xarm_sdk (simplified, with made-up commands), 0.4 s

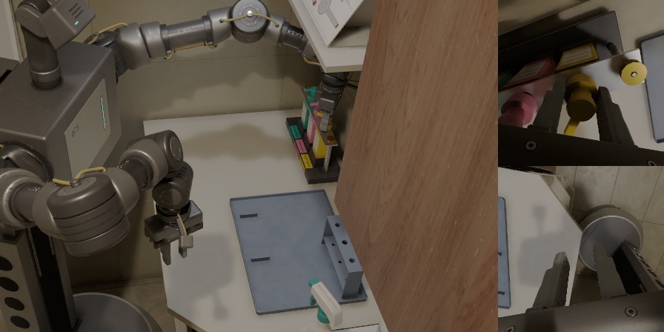R 400 -204 275, 0 0 -100, -68 -73 0, 28. L 647 474 175, 0 0 -100, -14 -99 0, 33. Base. Camera 686 -1036 1327, -13 73 -67, 97 22 6
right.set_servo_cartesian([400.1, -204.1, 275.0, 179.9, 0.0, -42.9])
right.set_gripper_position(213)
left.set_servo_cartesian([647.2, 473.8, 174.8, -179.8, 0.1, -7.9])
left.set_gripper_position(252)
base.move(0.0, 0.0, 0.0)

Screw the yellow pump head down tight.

right.set_servo_cartesian([400.6, -203.9, 275.0, 179.9, -0.1, -42.9])
left.set_servo_cartesian([647.3, 473.9, 173.6, -180.0, 0.0, -56.5])
left.set_gripper_position(179)
